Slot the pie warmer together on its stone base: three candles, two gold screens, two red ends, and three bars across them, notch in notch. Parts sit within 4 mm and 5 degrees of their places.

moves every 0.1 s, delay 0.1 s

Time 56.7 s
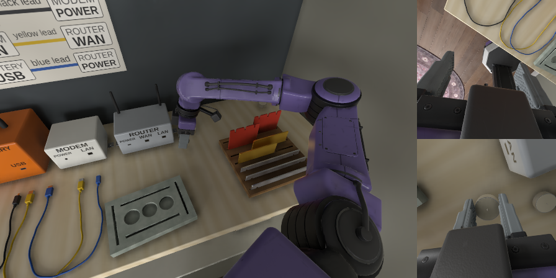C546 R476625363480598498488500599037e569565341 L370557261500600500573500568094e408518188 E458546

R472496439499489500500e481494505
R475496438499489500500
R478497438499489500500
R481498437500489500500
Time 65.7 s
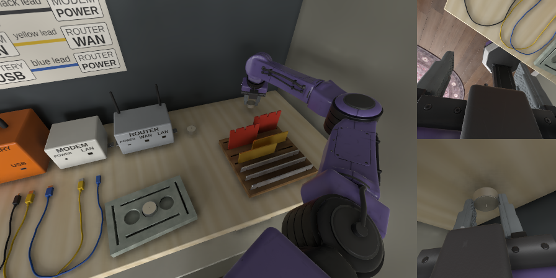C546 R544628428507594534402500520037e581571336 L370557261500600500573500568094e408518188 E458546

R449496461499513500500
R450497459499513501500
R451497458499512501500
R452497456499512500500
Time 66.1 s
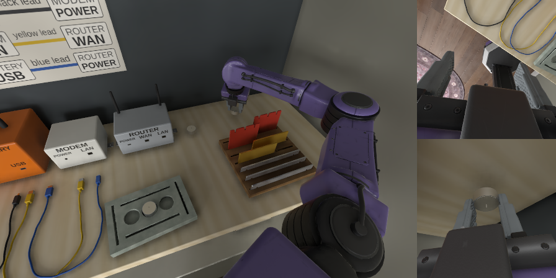C546 R526627413512594533406500535037e580571337 L370557261500600500573500568094e408518188 E458546

R454497454499513500500
R456497452499513500500
R458497451499513500500
R460497449499512500500e478494509
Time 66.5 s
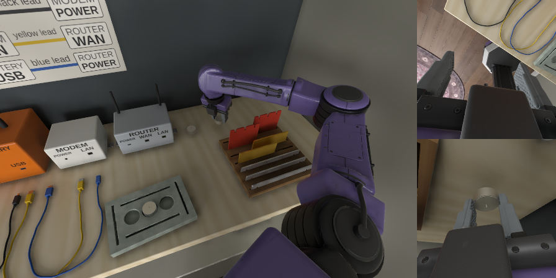C546 R510625397517594531413499549037e575568339 L370557261500600500573500568094e408518188 E458546

R461497448499513500500
R463497446499513500500
R465497445499513500500
R467497443499512500500
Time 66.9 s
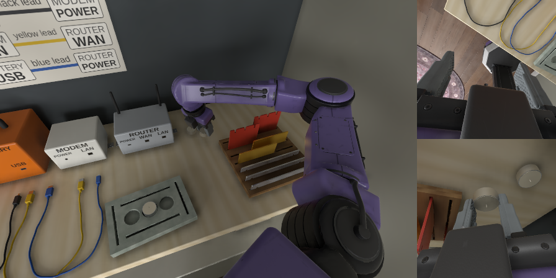C546 R495624375522594527423499564037e564564343 L370557261500600500573500568094e408518188 E458546

R469497442499512500500
R471497441499513500500e467483503
R473497440499513500500e466484502
R476498439499513500500e466484500
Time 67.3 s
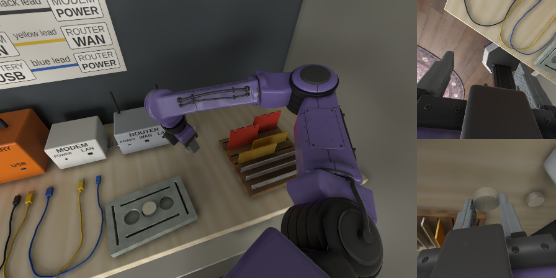C546 R485623357525594524433499574037e556559344 L370557261500600500573500568094e408518188 E458546

R478498438499513500500e464480497
R480499437499513500500e463480495
R481499437499513500500e462481493
R483503438499512500500e462484492
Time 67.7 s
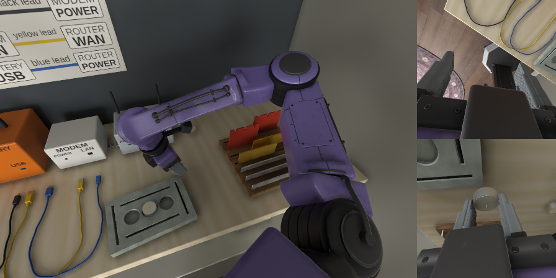C546 R477622332529594520447499585037e540550342 L370557261500600500573500568094e408518188 E458546

R486507441499511500500e463488491
R490512456499508500500
R494514472
R497512487498502500500
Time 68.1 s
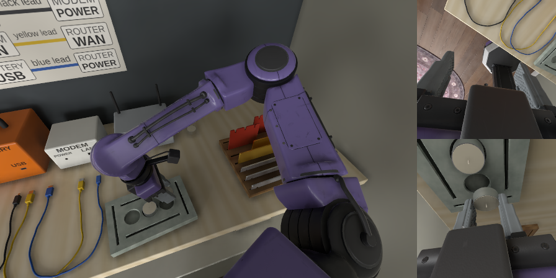C546 R474625316531594517456499590037e531547340 L370557261500600500573500568094e408518188 E458546

hold
hold
hold
hold
R500501500
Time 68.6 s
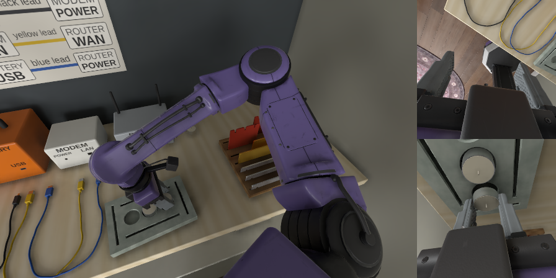C546 R473627314531594515457500590037e528548339 L370557261500600500573500568094e408518188 E458546

R501503500
R501505500501500500500
R500506500
R500506500
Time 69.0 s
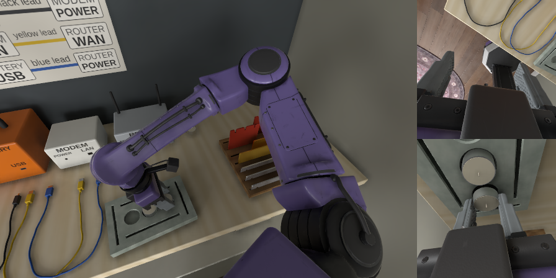C546 R473628314531594515457500590037e528548339 L370557261500600500573500568094e408518188 E458546

R500506500
R500506500
hold
hold
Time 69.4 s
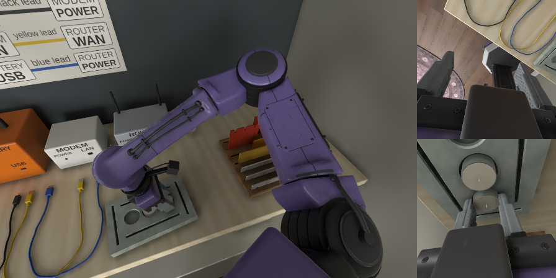C546 R473630314531594515457500590037e527549340 L370557261500600500573500568094e408518188 E458546

hold
R500500500
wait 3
R500500500500500500515
hold
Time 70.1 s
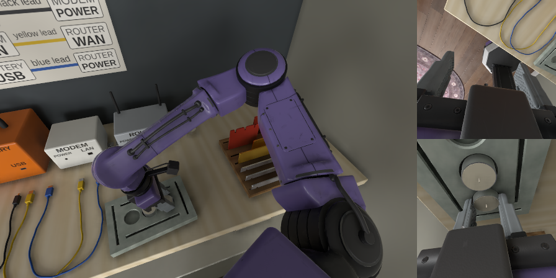C546 R473630314531594516457500590052e527549340 L370557261500600500573500568094e408518188 E458546

hold
R500491501
R500477502500500501506
R499465514499500502500
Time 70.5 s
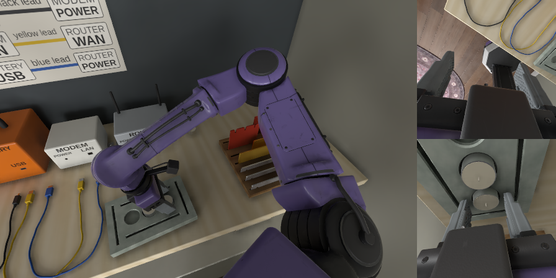C546 R473629314531594516456500590058e527549339 L370557261500600500573500568094e408518188 E458546

R499459529499500503500e526488500
R499463545498500504500e531496503
R500472556497500505500e532506506
R501482562497500506500e531512507
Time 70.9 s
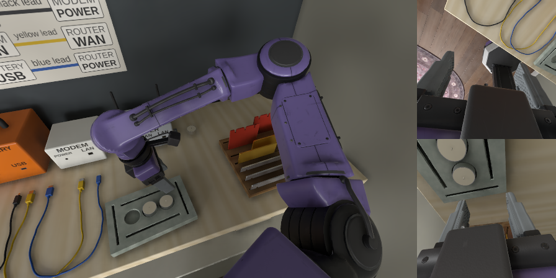C546 R472615325527595514456500590058e535545340 L370557261500600500573500568094e408518188 E458546

R503488564497501507500e528516507
R505491564497501507500e525516506
R507492564497500507500e521516505
R509492564498500507500e518515504
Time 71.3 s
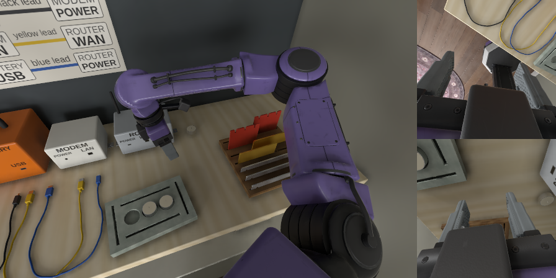C546 R473610348519598508457500590058e546550342 L370557261500600500573500568094e408518188 E458546

R511494564498500507500e514514503
R513497564498500507500e510514503
R515502563497500507500e507515503
R516513559497500507500e504518504
